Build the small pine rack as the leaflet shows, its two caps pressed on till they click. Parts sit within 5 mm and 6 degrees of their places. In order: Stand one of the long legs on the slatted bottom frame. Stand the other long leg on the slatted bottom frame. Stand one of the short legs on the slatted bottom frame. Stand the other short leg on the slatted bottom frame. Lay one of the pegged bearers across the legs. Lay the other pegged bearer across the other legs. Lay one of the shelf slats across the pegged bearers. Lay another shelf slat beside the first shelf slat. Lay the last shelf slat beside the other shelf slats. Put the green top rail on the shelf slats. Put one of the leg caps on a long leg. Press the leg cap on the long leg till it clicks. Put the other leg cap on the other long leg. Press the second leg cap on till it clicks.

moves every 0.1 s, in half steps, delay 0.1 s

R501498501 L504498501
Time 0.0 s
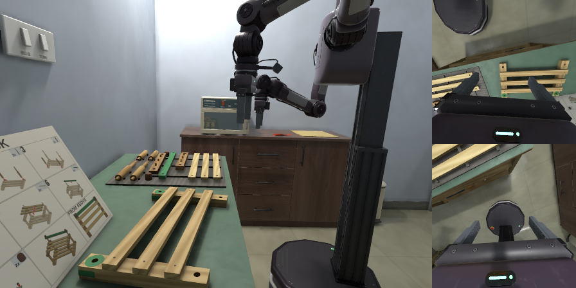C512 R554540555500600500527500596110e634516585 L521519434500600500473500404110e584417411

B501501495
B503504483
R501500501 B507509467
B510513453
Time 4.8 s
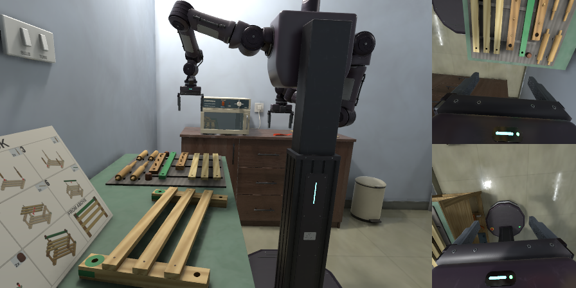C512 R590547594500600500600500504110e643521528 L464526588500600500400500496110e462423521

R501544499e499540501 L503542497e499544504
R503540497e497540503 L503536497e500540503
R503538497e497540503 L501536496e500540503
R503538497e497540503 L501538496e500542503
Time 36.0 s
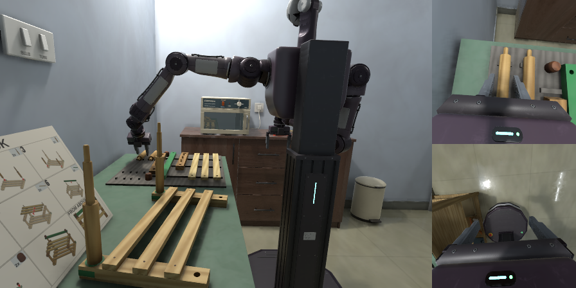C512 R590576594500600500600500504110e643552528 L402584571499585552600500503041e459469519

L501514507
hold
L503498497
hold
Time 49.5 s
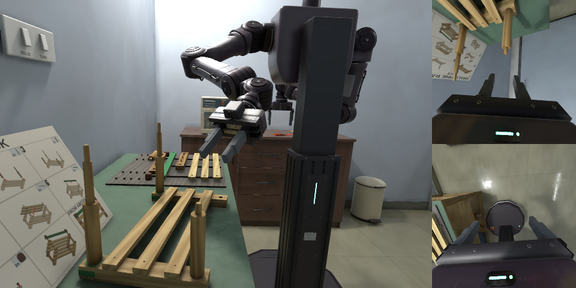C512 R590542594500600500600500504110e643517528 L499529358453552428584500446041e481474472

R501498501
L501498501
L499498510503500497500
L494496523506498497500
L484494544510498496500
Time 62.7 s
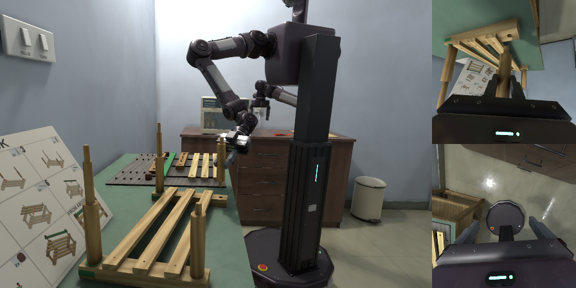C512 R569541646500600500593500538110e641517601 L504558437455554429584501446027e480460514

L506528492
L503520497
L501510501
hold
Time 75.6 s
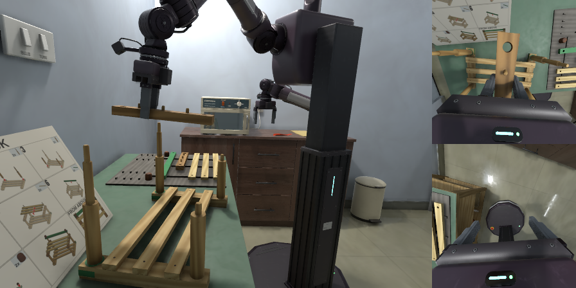C512 R570541602500600500593500537110e642517557 L457516399488599502514500599035e501407458

B442523500
B446521500
B452519500
B459516500
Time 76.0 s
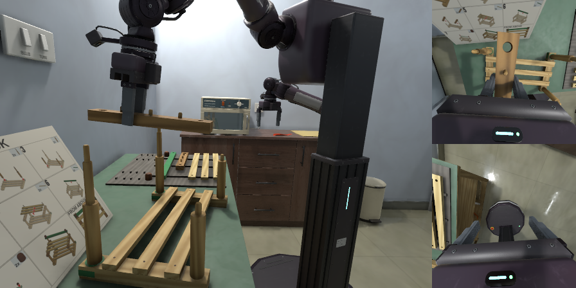C512 R570541574500600500593500537110e642517530 L456516371488599502514499599035e502407431

B467513500
B476509500
B486506500
hold
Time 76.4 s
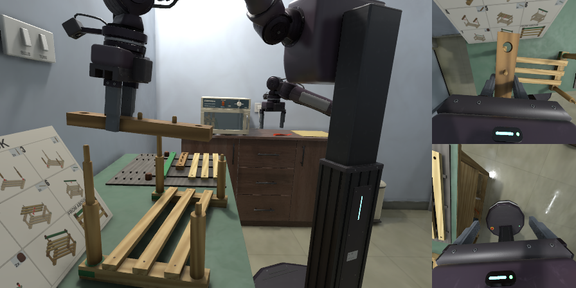C512 R571541559500600500593500537110e642517513 L457516356488599502514499599035e502406415

hold
hold
hold
hold
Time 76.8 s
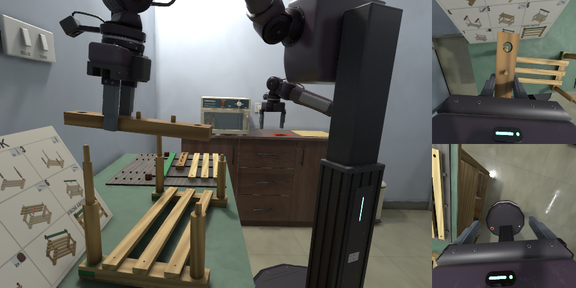C512 R570541557500600500593500537110e642517512 L456516355488599502514500599035e501406413

hold
hold
hold
hold
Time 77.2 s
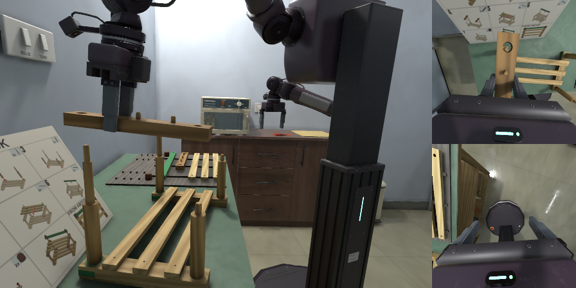C512 R570541557500600500593500537110e642517512 L456516354488599502514500599035e501407413

L504504501500500497500
L506510500500500494500
L506516500499500493500
L507520501497500494500
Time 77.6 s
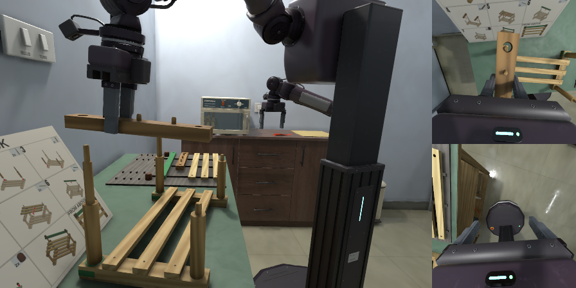C512 R570541557500600500593500537110e642517512 L457517354490599502514499599035e501408413

L504518501
L504512501
L504506499
hold
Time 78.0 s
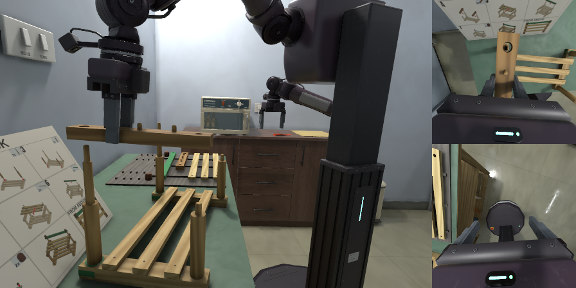C512 R570541557500600500593500537110e642517512 L457521355493600501514500599035e499410413

hold
hold
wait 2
L503498503
hold
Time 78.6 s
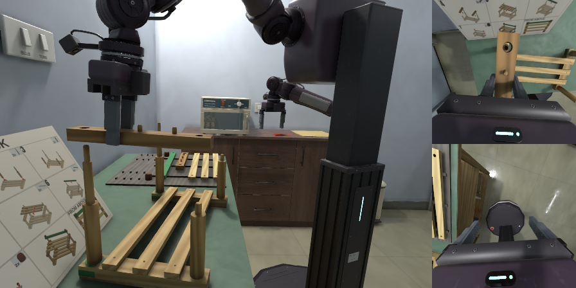C512 R570541557500600500593500537110e642517512 L457522354493600501514500599035e499410413

hold
L503498500501500499500
hold
hold
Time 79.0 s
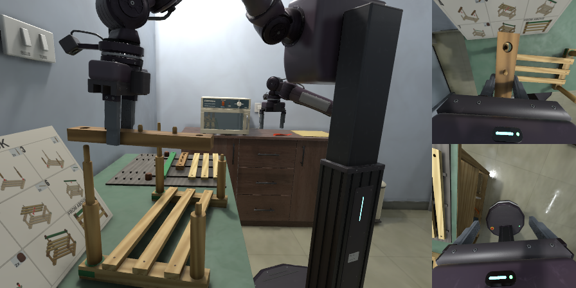C512 R570541557500600500593500537110e642517512 L457522355493600501514500599035e499410413

L503500500e506502494
L503502500
L503504500
L503506500
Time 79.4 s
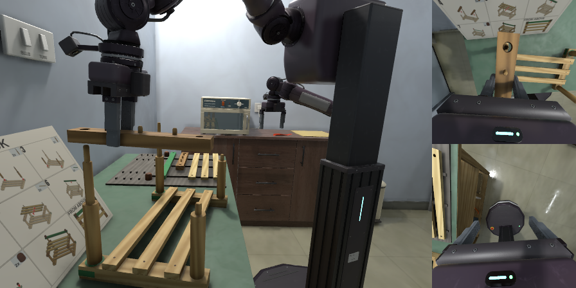C512 R570541557500600500593500537110e642517512 L457523355493600501514500599035e500410412

L503516500e503512492
L503524500e506516486
L503528500e506520486
L503528500e506520486
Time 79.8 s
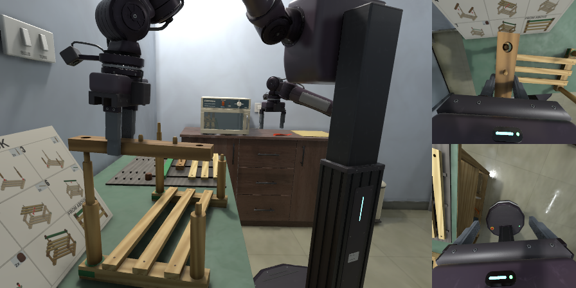C512 R570541557500600500593500537110e642517512 L457527355493600502514499599035e501412410

L503516503
hold
hold
L503498500
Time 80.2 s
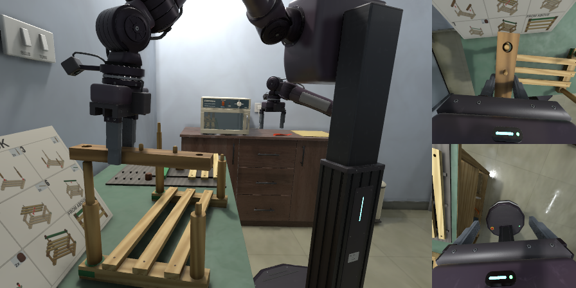C512 R570541557500600500593500537110e642517512 L457530355493600501514500599035e502415408

hold
hold
hold
L503500500
L503502500
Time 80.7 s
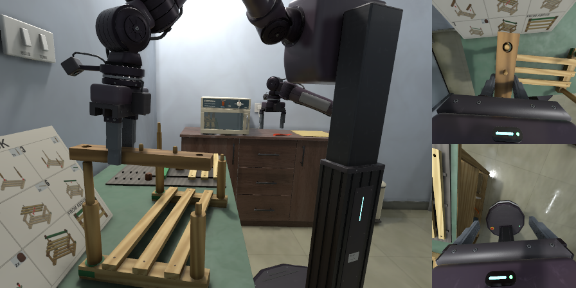C512 R570541557500600500593500537110e642517512 L457530354493600501514500599035e502415408

L501504499
L501510499
L503518500
L503526500
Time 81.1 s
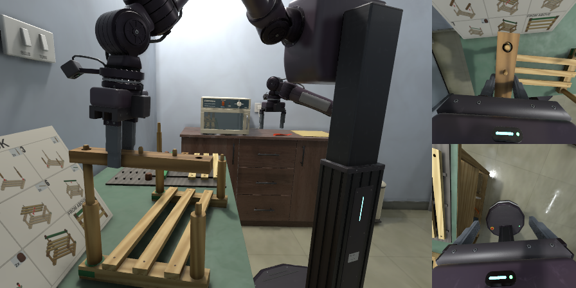C512 R570541557500600500593500537110e642517512 L457532354493600501514499599035e502416407

L503532500
L503536500
L503536500
L503534500
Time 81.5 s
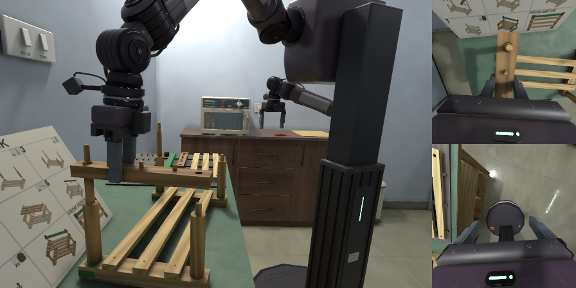C512 R570541557500600500593500537110e642517512 L457540354493600502514499599035e504422403

L501532499
L503528500
L501522501
L503512500
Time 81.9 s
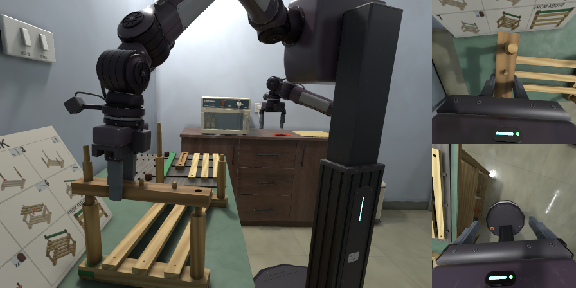C512 R570541557500600500593500537110e642517512 L457547354493600502514499599035e506429400

hold
hold
hold
hold
L501502501
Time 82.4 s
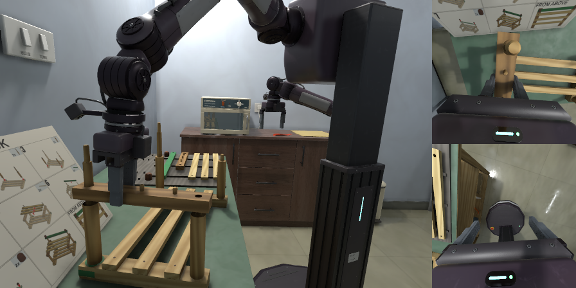C512 R570541557500600500593500537110e642517512 L457549354493600501514500599035e507431399

L501506501
L503512500
L503516500
hold
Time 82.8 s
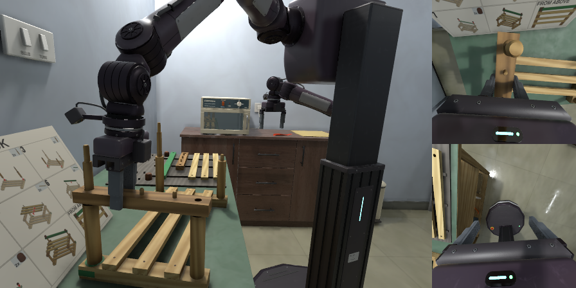C512 R570541557500600500593500537110e642517512 L457551354493600501514500599035e507434399

L503502500497500500514
hold
L501500501500500500500
hold
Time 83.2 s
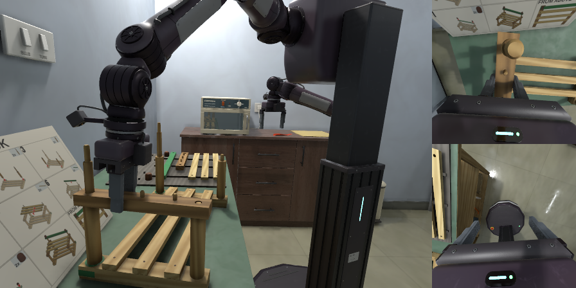C512 R570541557500600500593500537110e642517512 L457552354493600500514501599035e508435398

hold
hold
L503496500
L503492500
L503484500
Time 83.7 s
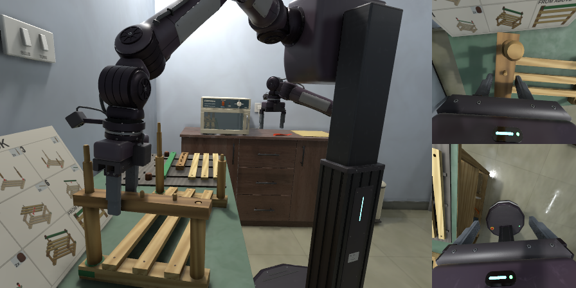C512 R570541557500600500593500537110e642517512 L457553354493600501514500599049e508435398

L503474500
L503466503e511482497
L506460511e513470499
L510456524500504500500
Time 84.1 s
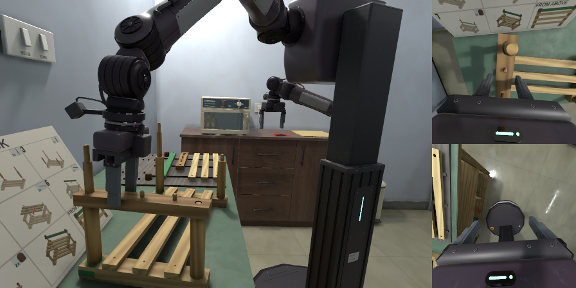C512 R570541557500600500593500537110e642517512 L457548354493600501514500599049e509431398

L514458545501510501500
L518466566501514501500
L523472588501518499500
L524476606501520499500
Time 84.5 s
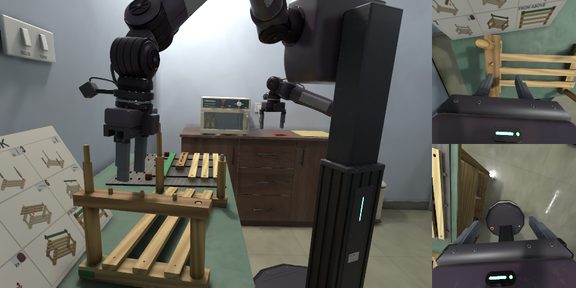C512 R570541557500600500593500537110e642517512 L460539364493600501521500598049e514419399

L523482616501522501500e494434537
L523486619501522501500e465430558
L523492622503522500500e451438569
L521494623503520500500e445450575
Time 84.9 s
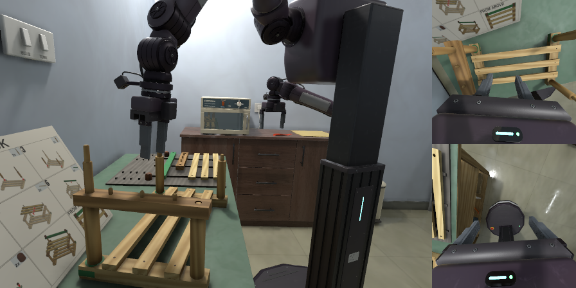C512 R570541557500600500593500537110e642517512 L464535385493600502534500594049e513404407

L520498622503520500500e458464565
L518500620503520500500
L516500620501520501500
L514500619501518501500
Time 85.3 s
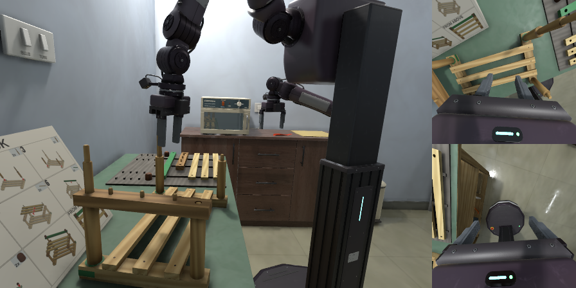C512 R570541557500600500593500537110e642517512 L468535416494600505550499586049e504395421

L513504620501518501500
L510508620501520501500
L510510620501520499500e465524507
L507510620501520499500e459534507
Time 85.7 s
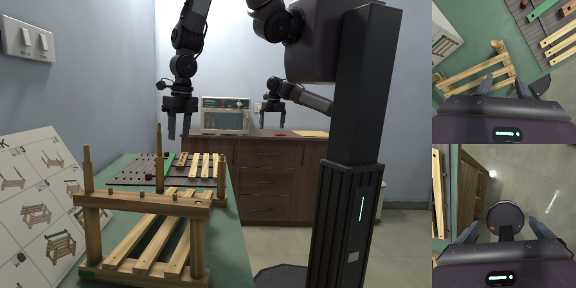C512 R570541557500600500593500537110e642517512 L471536442493600506563500578049e500396425

L506510622501520501500e452544511
L507512620501520501500
L504514620501520501500
L503518619500520500500
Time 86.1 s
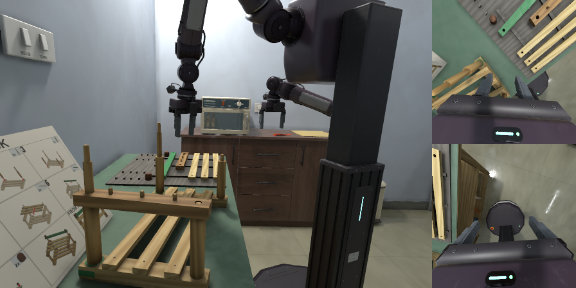C512 R570541557500600500593500537110e642517512 L471538469494600507574499567049e490405427

L500520619500520500500
L500520619501520501500
L497522619501522501500
L496524617501524501500
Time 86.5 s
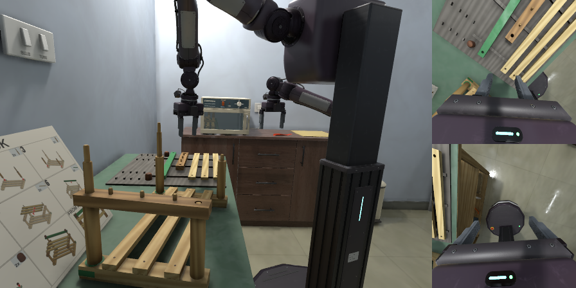C512 R570541557500600500593500537110e642517512 L471543496495600509583499555049e477424434

L494526616501526501500
L490530615501526501500e489636571
L484538612501530501500e499616583
L479542606501534501500
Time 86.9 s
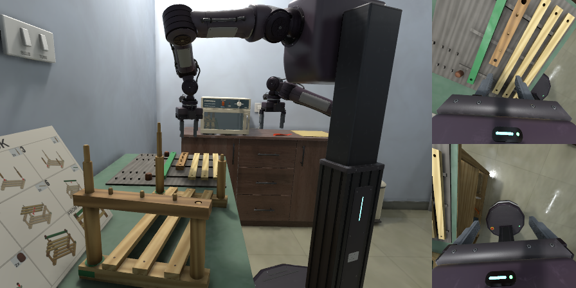C512 R570541557500600500593500537110e642517512 L469549522497599510592499538049e471454446

L476542589500534503500
L473540572501532504500
L473536550503528503500
L476528530501524501500
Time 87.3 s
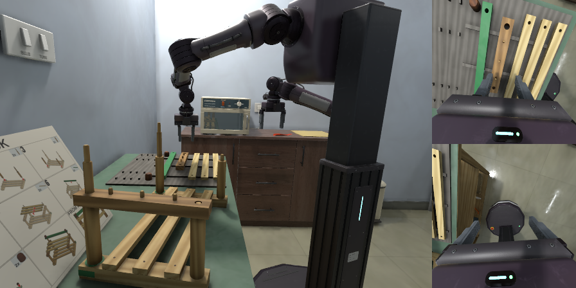C512 R570541557500600500593500537110e643517512 L463559543499599511599499514049e473471464

L487514513501514501500
hold
L501498499
hold
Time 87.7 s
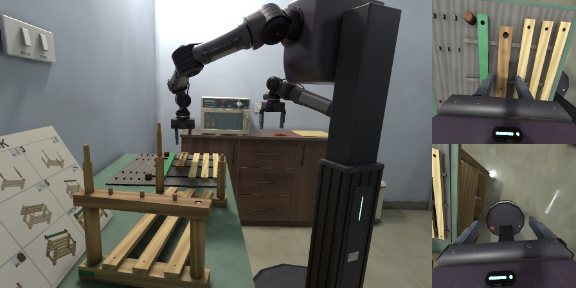C512 R570541557500600500593500537110e643517512 L460563547500599512600500502049e475473469

L501500499
L501506501
L501518507
L499536516
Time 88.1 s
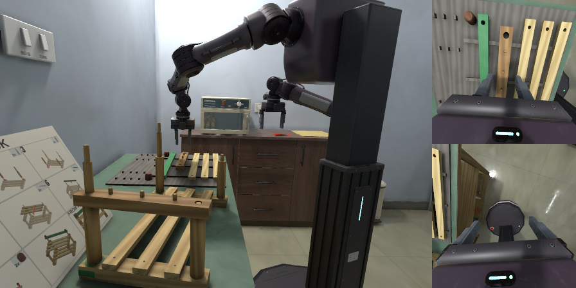C512 R570541557500600500593500537110e643517512 L460564547500599512600500503049e475473470

L500550523
L501558524
L500560523
L500552520
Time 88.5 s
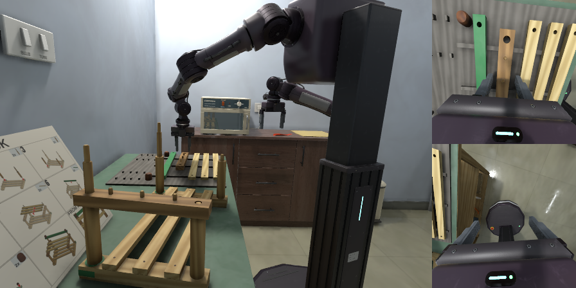C512 R570541557500600500593500537110e643517512 L459573551500599512600500503049e478478477

L501540516
L501526510
L503518506
hold
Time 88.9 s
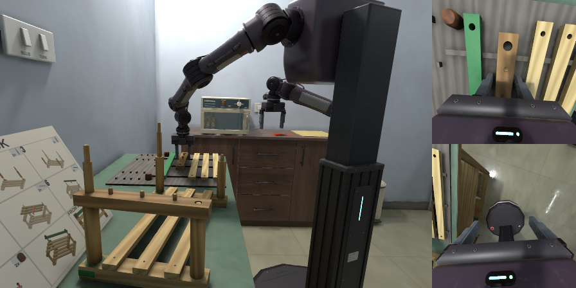C512 R570541557500600500593500537110e643517512 L459584555500599512600500502049e483482485

L503500500
hold
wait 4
L503496497
hold
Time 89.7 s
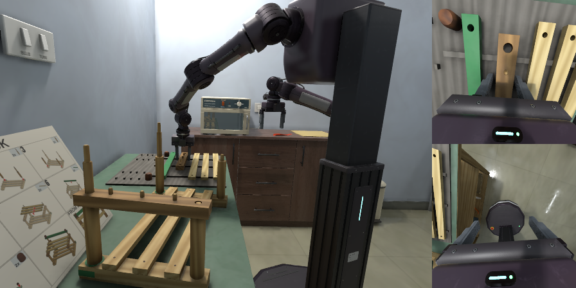C512 R570541557500600500593500537110e643517512 L459586556500599512600500503049e483483486

L503498497
L503498497
hold
L503496497500500500460
L503498497500500500460
L503498500500500500460
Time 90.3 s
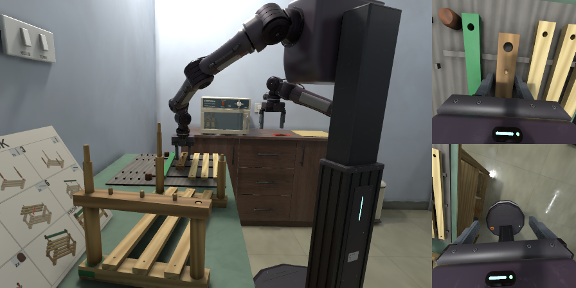C512 R570541557500600500593500537110e643517512 L459586556500599512600500503049e483483485

L503498500500500500460
L503496500501500501490
L503496497501500501490
L503492497500500500490
